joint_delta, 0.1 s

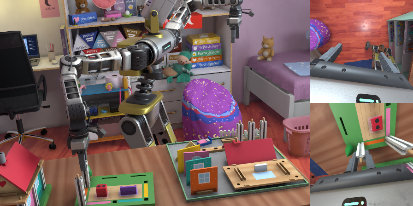R joints 83 131 -104 82 -83 72 -74, 26 -682 913, 0 0 -100, 40 -92 0, 22. L joints -5 118 15 100 119 -93 16, 363 422 1150, 0 0 -100, 0 -100 0, 110. Torso joints 439. Base. Camera 751 -1679 1608, -37 86 -36, 93 37 -6

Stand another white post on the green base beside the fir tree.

R497503502506499498503515 L500500500499501499499500 B500500500
